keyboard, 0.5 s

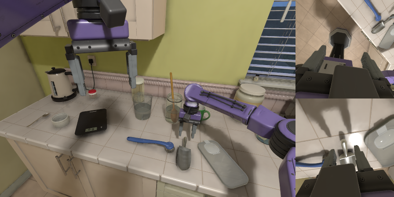R 190 493 499, -5 98 -17, 97 0 -26, 48. L -85 126 274, 0 100 0, 95 0 33, 94. Head -19 30. Camera 557, 0 51 86, 100 0 0

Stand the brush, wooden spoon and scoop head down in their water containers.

R> a1 f37 s2
